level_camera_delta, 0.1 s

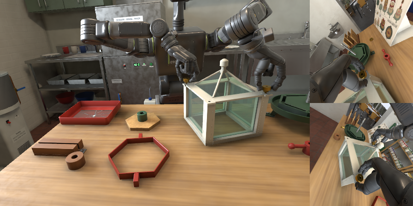R 118 210 731, 0 100 0, 87 0 -49, 31, tips 15 24 124, 23 70 126, 6 70 125, -10 40 66, -21 40 59. L 357 209 571, 0 100 0, -100 0 -9, 31, tips 15 -24 124, 24 -70 125, 7 -70 125, -10 -40 66, -21 -39 60. Base. Camera 399, -3 39 92, 100 7 0

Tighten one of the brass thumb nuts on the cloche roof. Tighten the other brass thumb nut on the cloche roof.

R500500501500500500499t500500500i500500499m500500500r500500500l500500499 L500500501500501500501t500500500i500500500m500500500r500500499l500500500 B500500500
